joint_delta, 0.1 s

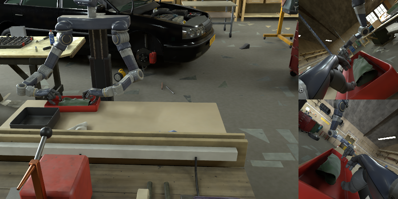R joints 58 38 -57 59 105 -102 -100, 434 -203 886, -3 62 -79, -4 78 62, 43, tips 15 17 125, 24 75 125, 6 75 125, -10 40 66, -21 39 59. L joints 48 27 -68 77 101 -77 -89, 415 11 884, -3 -62 -78, 4 78 -62, 43, tips 15 -17 125, 24 -75 125, 7 -75 125, -10 -41 66, -21 -39 60. Torso joints 619. Base. Camera 2220 527 1744, -90 -5 -43, -5 100 -1

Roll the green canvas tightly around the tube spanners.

R508496495537478521522481t500510500i500488500m500488500r500500500l499500500 L504508487525475524531481t500490500i500511500m500512500r500500499l500500500 B500500500
